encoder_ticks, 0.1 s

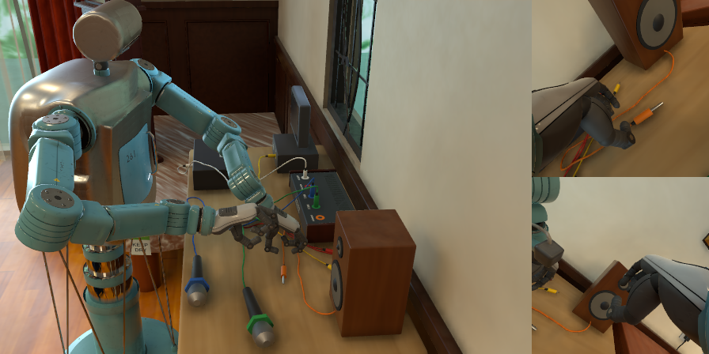R joints 93 69 -114 126 -24 -46 109, 541 -234 195, 65 17 -74, 72 19 67, 14, tips 17 26 106, 17 68 108, 6 43 74. L joints 68 -3 -81 68 22 -74 85, 564 -83 44, 5 -13 -99, -99 -12 -3, 20, tips 17 -22 107, 17 -70 108, 6 -44 75. Torso joints 304. Base. Camera 693 -1215 862, -14 88 -46, 99 16 1
3101,2834,753,3486,1770,1527,3289,14,17,26,106,17,68,108,6,43,74,2820,2012,1122,2820,2294,1211,3017,20,17,-22,107,17,-70,108,6,-44,75,304,0,0,2048

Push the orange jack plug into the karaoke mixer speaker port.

3101,2834,754,3486,1769,1527,3289,14,17,26,106,18,68,108,6,44,73,2824,1999,1089,2777,2327,1249,3028,17,16,-23,107,17,-67,108,6,-44,75,304,0,0,2048
